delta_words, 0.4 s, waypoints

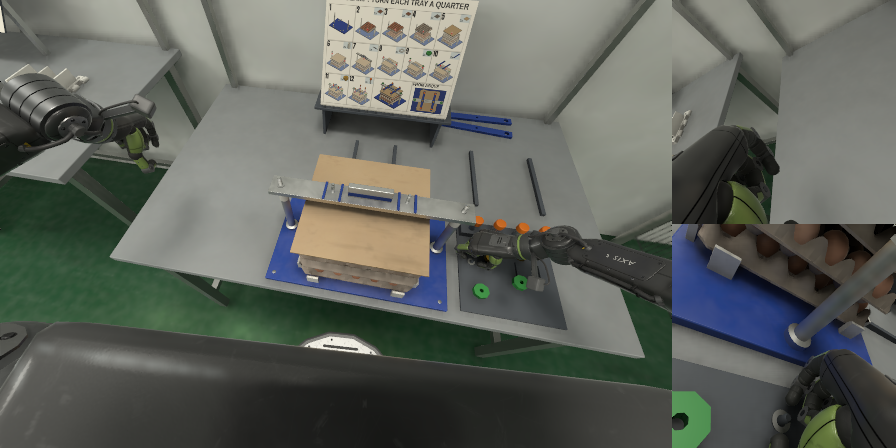R 378 691 285, -1 100 1, -85 -1 53, 16, tips 17 25 106, 17 68 108, 7 44 74, -10 40 66, -21 39 60. L -390 419 416, 0 100 0, 23 0 -97, 28, tips 16 -17 107, 16 -77 108, 7 -43 74, -10 -40 66, -21 -40 59. Base. Camera 1412, 0 86 51, 100 0 0

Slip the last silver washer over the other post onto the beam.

R down 1 tipaway 0 close 7t500504501i501494500m500500500r500500500l500500500 L right 0 tipaway 0 open 1t500500501i500499500m500500500r500500500l499500500 B500500500
